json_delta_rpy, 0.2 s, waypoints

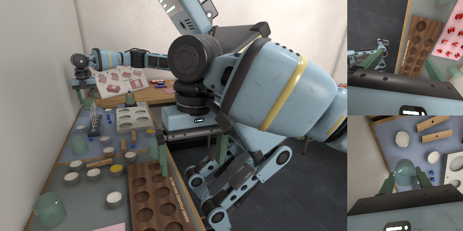R 641 -374 82, -1 -1 -100, -100 0 1, 55. L 344 389 163, 0 0 -100, 100 -1 0, 110. Base. Camera 467 688 408, -25 -88 -40, -96 28 -2

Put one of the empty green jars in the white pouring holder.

{"right": {"position": {"x": -22.4, "y": 4.7, "z": 36.6}, "rotation": {"roll": 0.0, "pitch": -0.4, "yaw": 0.0}, "grip": 0.40}, "left": {"position": {"x": -0.2, "y": 0.1, "z": 0.1}}}
